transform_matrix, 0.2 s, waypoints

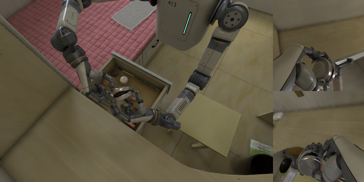R 499 -30 977, -36 78 -52, 93 24 -29, 4, tips 17 31 107, 19 57 105, 6 43 74, -10 40 66, -21 39 60. L 490 6 959, -29 -75 59, -95 30 -8, 65, tips 14 -6 124, 24 -86 126, 7 -87 125, -10 -43 55, -22 -42 51. Camera 596 163 1398, -31 -27 -91, -56 82 -6
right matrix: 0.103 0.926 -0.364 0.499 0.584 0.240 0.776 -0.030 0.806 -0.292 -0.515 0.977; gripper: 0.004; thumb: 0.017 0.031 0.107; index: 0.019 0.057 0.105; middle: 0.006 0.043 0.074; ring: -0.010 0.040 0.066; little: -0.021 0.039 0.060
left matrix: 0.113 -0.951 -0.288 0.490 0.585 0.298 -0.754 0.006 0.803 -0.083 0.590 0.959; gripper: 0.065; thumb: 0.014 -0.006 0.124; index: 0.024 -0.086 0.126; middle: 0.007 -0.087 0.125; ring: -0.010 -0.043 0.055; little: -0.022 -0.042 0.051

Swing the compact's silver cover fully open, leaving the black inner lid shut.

right matrix: 0.100 0.935 -0.341 0.496 0.584 0.223 0.781 -0.030 0.806 -0.277 -0.523 0.977; thumb: 0.017 0.032 0.106; index: 0.018 0.058 0.106; ring: -0.010 0.040 0.065
left matrix: 0.113 -0.952 -0.283 0.491 0.585 0.294 -0.756 0.005 0.803 -0.080 0.590 0.959; gripper: 0.051; thumb: 0.017 -0.047 0.116; index: 0.021 -0.068 0.124; middle: 0.007 -0.068 0.122; ring: -0.010 -0.044 0.055
